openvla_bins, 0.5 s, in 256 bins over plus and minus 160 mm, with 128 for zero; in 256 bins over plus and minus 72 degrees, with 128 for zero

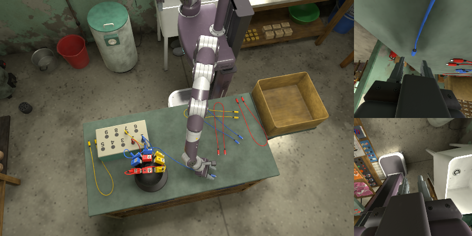R -111 -726 1636, 0 41 91, -20 -89 40, 26. L 196 309 1393, 60 47 65, 27 -88 39, 44. Base. Camera 1446, 1 -41 -91

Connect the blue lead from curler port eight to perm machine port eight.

128 128 128 128 128 128 71 130 132 134 128 128 131 71 128 128 128
